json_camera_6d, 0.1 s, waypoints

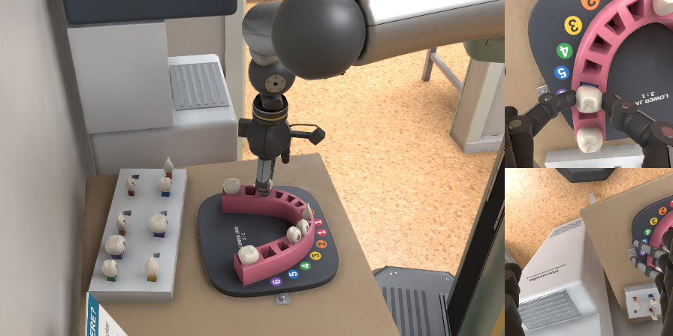R 145 -229 1111, -1 78 63, -12 62 -77, 126, tips 0 -75 145, 23 74 147, 0 74 147, -23 74 147. L 26 26 1098, -2 77 64, -20 62 -76, 19, tips 0 19 144, 23 -81 144, 0 -17 145, -23 -78 145. Camera 790, 2 -78 -63
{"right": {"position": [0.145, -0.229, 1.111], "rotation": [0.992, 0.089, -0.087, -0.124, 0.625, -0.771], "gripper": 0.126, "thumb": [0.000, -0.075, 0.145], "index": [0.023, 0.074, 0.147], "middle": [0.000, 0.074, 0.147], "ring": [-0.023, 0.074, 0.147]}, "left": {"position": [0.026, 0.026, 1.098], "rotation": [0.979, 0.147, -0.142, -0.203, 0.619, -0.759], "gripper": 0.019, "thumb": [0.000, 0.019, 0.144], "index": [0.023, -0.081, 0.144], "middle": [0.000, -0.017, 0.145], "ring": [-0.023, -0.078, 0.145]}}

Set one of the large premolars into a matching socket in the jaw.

{"right": {"position": [0.145, -0.229, 1.110], "rotation": [0.992, 0.090, -0.087, -0.124, 0.624, -0.771], "gripper": 0.126, "thumb": [0.000, -0.075, 0.145], "index": [0.023, 0.074, 0.147], "middle": [0.000, 0.074, 0.147], "ring": [-0.023, 0.074, 0.147]}, "left": {"position": [0.027, 0.034, 1.104], "rotation": [0.979, 0.148, -0.143, -0.204, 0.617, -0.760], "gripper": 0.004, "thumb": [0.000, -0.003, 0.134], "index": [0.023, -0.081, 0.144], "middle": [0.000, 0.015, 0.128], "ring": [-0.023, -0.078, 0.145]}}
